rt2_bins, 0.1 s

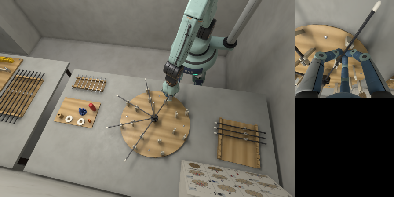R 315 -124 67, 3 -1 -100, 38 92 0, 7, tips 0 -15 147, 8 6 146, -8 6 146. Base. Camera 795 -116 929, -46 -14 -88, -19 98 -5

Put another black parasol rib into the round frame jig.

0 128 128 128 128 128 128 218 128 128 128 129 128 128 127 128 129 128 128 128
